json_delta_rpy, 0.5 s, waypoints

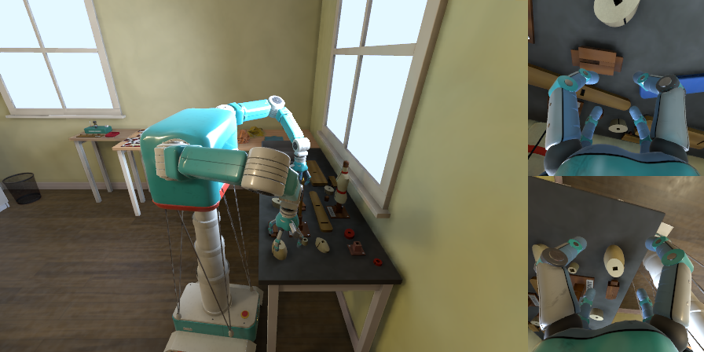R 371 -170 135, -5 9 -99, -90 42 9, 103, tips 0 -58 123, 58 0 123, 0 58 123, -58 0 123. L 427 298 130, 1 1 -100, -97 25 -1, 66, tips 0 40 123, 39 0 123, 0 -40 123, -40 0 123. Base. Camera 373 -876 754, -10 89 -45, 99 12 1

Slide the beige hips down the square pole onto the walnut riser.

{"right": {"position": {"x": 8.5, "y": 25.9, "z": -63.7}, "rotation": {"roll": 1.2, "pitch": -1.1, "yaw": 8.9}, "thumb": {"thumb_x": 0.0, "thumb_y": -0.5, "thumb_z": 0.6}, "index": {"index_x": -0.2, "index_y": 0.0, "index_z": -0.1}, "middle": {"middle_x": 0.0, "middle_y": 0.4, "middle_z": -0.1}, "ring": {"ring_x": 0.2, "ring_y": 0.0, "ring_z": -0.1}}, "left": {"position": {"x": 0.0, "y": 0.0, "z": 0.3}, "thumb": {"thumb_x": 0.0, "thumb_y": 0.1, "thumb_z": 0.0}, "index": {"index_x": 0.1, "index_y": 0.0, "index_z": -0.1}, "middle": {"middle_x": 0.0, "middle_y": -0.5, "middle_z": 0.6}, "ring": {"ring_x": -0.4, "ring_y": 0.0, "ring_z": 0.6}}}
